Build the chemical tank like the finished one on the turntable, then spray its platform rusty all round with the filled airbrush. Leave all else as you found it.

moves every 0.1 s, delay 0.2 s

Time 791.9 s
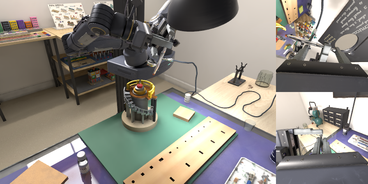C530 R529541396593535510507510401009e431553446 L522541395497511401551414489083e557508520

R500498494 L500500495
R500498495 L499500495
R500498495 L500501495
R500498495 L500500495
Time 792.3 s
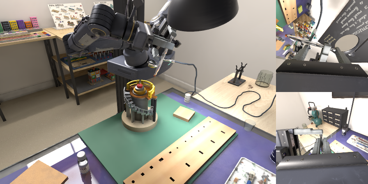C530 R529541393593535510507510401009e433553445 L522541392497511401551414489083e556510518

R500498495 L500500495
R499498495 L499500496
hold
L499500501
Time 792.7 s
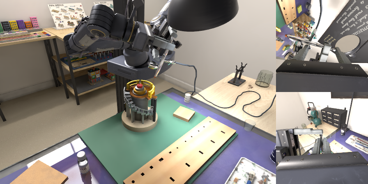C530 R529541391593535510507510401009e434553443 L522541389497511401551414489083e554512517

hold
hold
R499498499 L499500499
R498498497 L498500497e492504497
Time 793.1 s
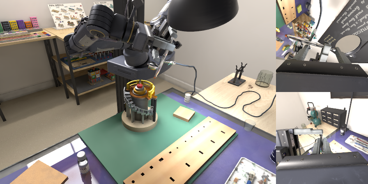C530 R529541390593535510507510401009e435553443 L522541389497511401551414489083e554512516

R498498495 L497500496e491505497
R497498496 L497500496e492506496
R497498496 L497500496e493507496
R497498495 L497500496e493506496
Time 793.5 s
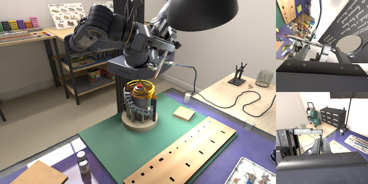C530 R528541388593535510507510401009e436553442 L521541387497511401551414489083e552514515

R497498495 L497500495
R497498495 L496500495
R496499496 L495501496
R495498496 L494500497
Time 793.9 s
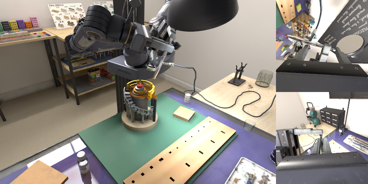C530 R527541386593535510507510401009e437552441 L520541384497511401551414489083e549516514

R493498497 L493500498
R493498498 L493500499
R493498500 L492500500
R492498501 L492500501
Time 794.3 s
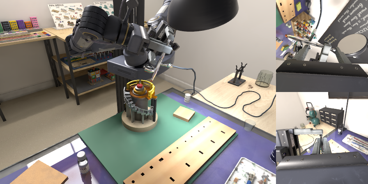C530 R525541384593535510507510401009e437552441 L518541382497511401551414489083e546518513

R492498502 L492500503
R492498503 L492500503
R493498503 L493500504
R493498504 L493500504
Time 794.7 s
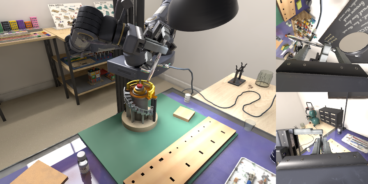C530 R522541383593535510507510401009e436553442 L515541382497511401551414489083e544519513

R493498504 L493500504
R493498505 L493500505
R494498505 L493500506
R494498506 L494500507
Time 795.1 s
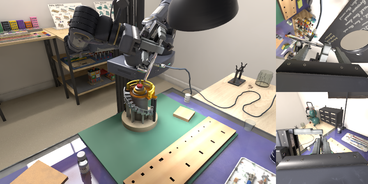C530 R519541384593535510507510401009e434553443 L512541383497511401551414489083e543518513

R494498506 L494500507
R495498507 L494500507
R495498507 L495500508
R496498508 L496500509
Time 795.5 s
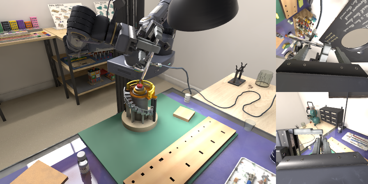C530 R516541386593535510507510401009e432553445 L510541385497511401551414489083e542517514

R496498508 L496500509
R495498508 L495500509
R496498508 L495500509
R497498509 L496500509
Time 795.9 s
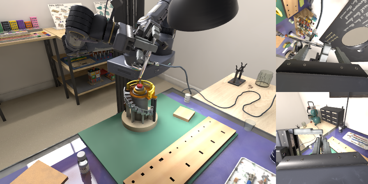C530 R515541389593535510507510401009e430553448 L508541387497511401551414489083e542515515

R497498509 L497500510
R498498510 L497500511
R499498510 L498500511
R500498511 L499501511
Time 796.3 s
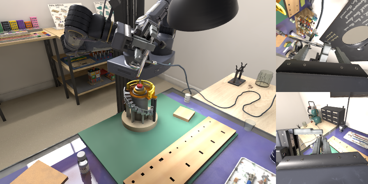C530 R513541392593535510507510401009e428554450 L506541390497511401551414489083e542513517

R501498511 L501500511
R503498510 L502500511
R504498509 L504501510
R505498509 L504501509
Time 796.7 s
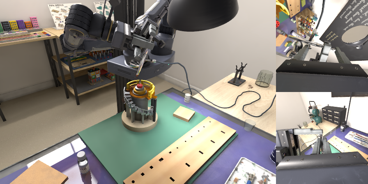C530 R513541395593535510507510401009e426554452 L506541394497511401551414489083e544510519

R506498509 L505501509
R506498508e499504501 L506500509
R507498508e501503498 L507500508
R507498506 L507501507
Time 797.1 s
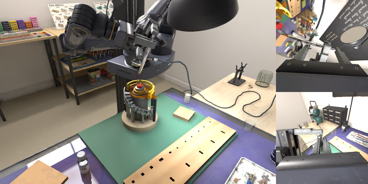C530 R515541398593535510507510401009e425554453 L509541397497511401551414490083e546507520

R508498506 L508501506
R508498505 L508501505
R509498505 L508501505
R509498504 L508500504
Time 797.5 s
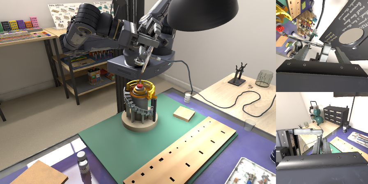C530 R518541400593535510507510401009e425555453 L512541399497511401551414490083e549506522

R509498503 L509500503
R509498502 L509501502
R509498501 L509501501
R509498500 L508501500
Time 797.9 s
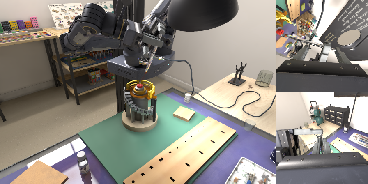C530 R522541401593535510507510401009e426554452 L515541400497511401551414490083e552505522

R508498499 L508501499
R508498498 L508501498
R507498496 L507500497
R506498495 L506500495
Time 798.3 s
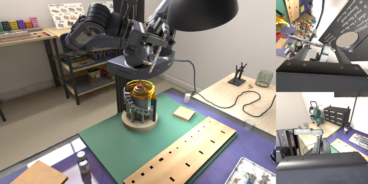C530 R526541400593535510507510401009e428553450 L519541399497511401551414490083e554505522

R505498494 L505501495
R504498494 L504501495
R503498494 L503500494
R502498494 L502500494
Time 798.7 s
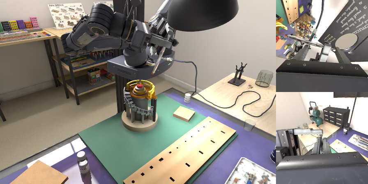C530 R528541398593535510507510401009e430553448 L521541397497511401551414490083e555506521

R502498494 L501500494
R501498494 L501500494
R500498495 L500500495e493505496
R500498495 L500500495e493505496
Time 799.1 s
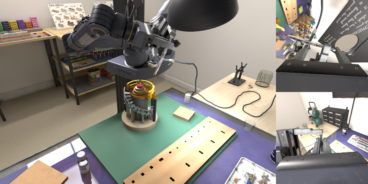C530 R529541395593535510507510401009e432553446 L522541394497511401551414489083e554508519

R500498495 L499501495e494506496
R500498495 L500501495e496506495
R500498495 L499501495e495506495
R499498495 L499500496e495506496
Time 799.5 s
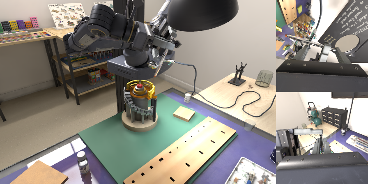C530 R529541392593535510507510401009e434553444 L522541391497511401551414489083e552510518

R498498495 L498500496e494507496
R498498496 L498500496e494506496
R497498496 L497500496
R497498496 L497500496500500500513
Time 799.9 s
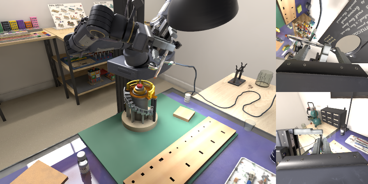C530 R529541389593535510507510401009e435552443 L522541388497511401551414489083e551512517

R497498495 L497501495
R498498496 L497500496
R499498498
hold
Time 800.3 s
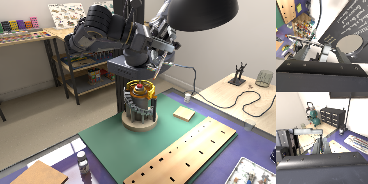C530 R528541387593535510507510401009e436552442 L521541386497511401551414489084e549514515

hold
hold
hold
hold
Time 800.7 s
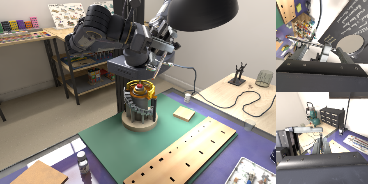C530 R527540386593535510507510401009e436552442 L521541385497511401551414489096e548514515

L500499510
L501498519
L502496530
L506494536501502499500
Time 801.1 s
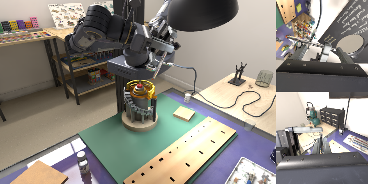C530 R528541386593535510507511401009e436552442 L521541387497511401551414490096e550512517

L515493541504504495500
L524492547506507491500
L532491551509509488500
L538491556510511486500
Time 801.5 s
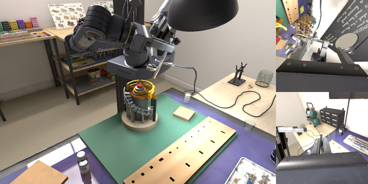C530 R528540386593535510507510401009e436552442 L524540402494514401547413485096e560499528

L540491557511512485500
R499498502 L540492557511512485500
R499491502 L540491556511512485500
R501482504499502501500 L541491558511512485500
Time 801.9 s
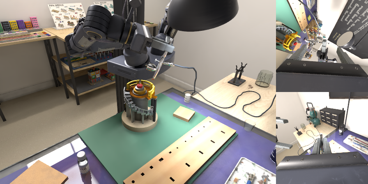C530 R528540386593535510507510401009e436552442 L538536424483530406525409467096e571487551

R510475512498506502500 L541491558511512485500
R520474522496511503500 L542491559512512485500
R530482534494517505500 L541492559512511485500
R537493543492521507500e482453539 L540493559511510485500
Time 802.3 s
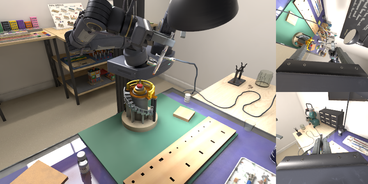C530 R530533389593537504501509400009e434545445 L554533447476548415499413451096e575481574

R541498549491524508500e491433550 L540493562511508485500
R541499549491524507500e508417558 L540493562512506485500
R536500545492522506500e524415559 L535495557511503487500
R531501538493518506500e534430551 L529497549509501489500
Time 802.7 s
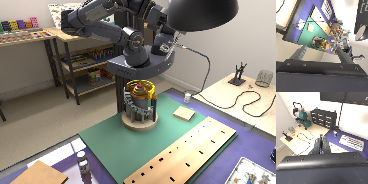C530 R545531406585544473471497404009e431519465 L570531470478565427476424440096e574480592

R528501535494516506500e539444543 L525498545509500489500
R530503536494515506500e543455532 L525499547509499489500
R532503537493515506500e544465518 L525498549509497489500
R536504540491514506500e550472502 L527499555509495488500
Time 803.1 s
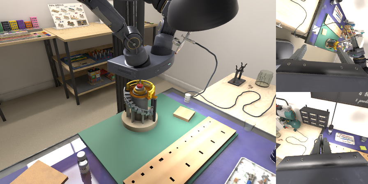C530 R558531421571547448449484416009e446494483 L581530490488577437464437431096e571482606

R540505542489513508500 L529500560510494487500
R545508544486510509500 L530500566511493486500
R547513543484506511500 L530501567511492486500
R549517541483501512500 L530500567511492486500
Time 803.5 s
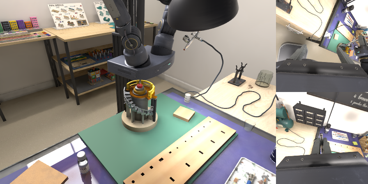C530 R573534437554546429437466430009e470483482 L592530513505585447459453421096e567487621

R550521540482497514500 L530500568511492485500
R550523537482493515500 L530500567511492485500
R552527536481490516500 L530499569511492485500
R552527534481488517500 L528498565511492486500
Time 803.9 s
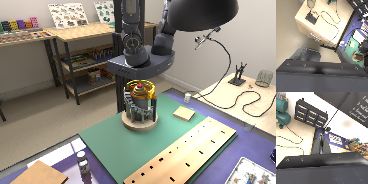C530 R593542454547536419445440442009e504480487 L604530540528588462461474412096e559495636

R552528534481487518500 L527498563510492486500
R552528534481488517500 L522498553509494489500
R551528534481488517500 L515498538507496492500
R551528534482488517500 L508499521504497495500
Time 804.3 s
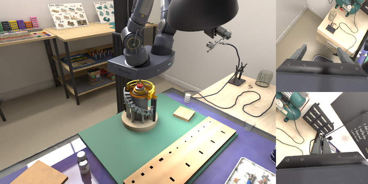C530 R615553468552526419471415455009e531488498 L616530567548585478468493405096e550503645

R552528534481488518500 L503499509
R552528534483489516500
R551527536486491513500
R549526538491493509500
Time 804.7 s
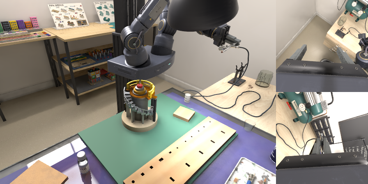C530 R636565483560518422499403477009e550502510 L619530575554583483471500404096e547505647

R547524539
R546522539
R545523538
R538526533
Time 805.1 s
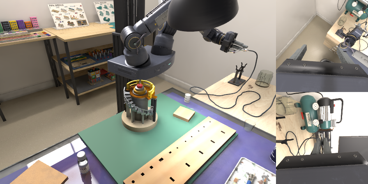C530 R656576498564516425511401488009e563521521 L620530575554583484471500404096e547505647

R527529523
R515528514
R507523506
R502515502
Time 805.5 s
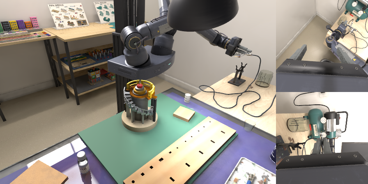C530 R670588511564516425511401488009e570542528 L620530575553583484471500404096e547504647

hold
R499500499
hold
R498499499499500500500
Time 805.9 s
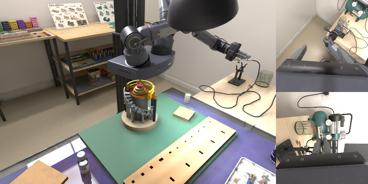C530 R672594512564516425510401488009e571546529 L619530575553583484471500404096e547504647

hold
hold
R499498500
hold
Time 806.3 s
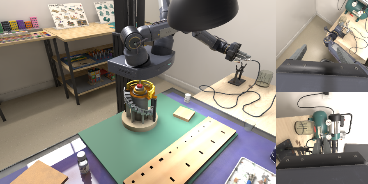C530 R672594512564515425511401489009e571546529 L620530575553583484471500404096e547504647

L498499498
hold
hold
L498499500
